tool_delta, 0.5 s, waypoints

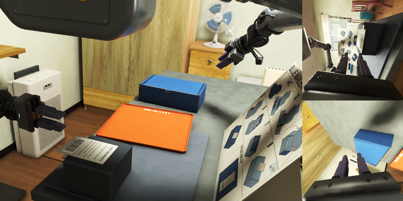R 320 262 1104, -35 67 65, -30 58 -76, 28. L -226 347 643, 95 6 -30, -3 99 12, 30. Base. Camera 1403, 3 38 92, 100 -7 0

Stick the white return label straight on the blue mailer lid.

R500500500 L537499502506503488500 B500500500
